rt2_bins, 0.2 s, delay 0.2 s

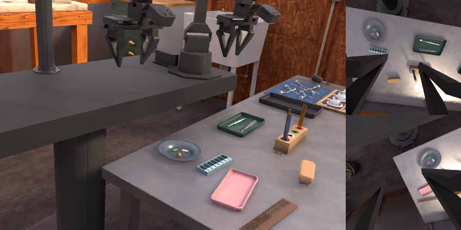R 285 -37 271, 0 -3 -100, 4 100 -3, 66. L 357 272 277, -1 -2 -100, 0 100 -2, 56. Camera 930 -584 489, -62 68 -38, 71 70 9

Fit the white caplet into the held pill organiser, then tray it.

0 131 130 125 128 124 131 171 136 109 112 130 134 90 38
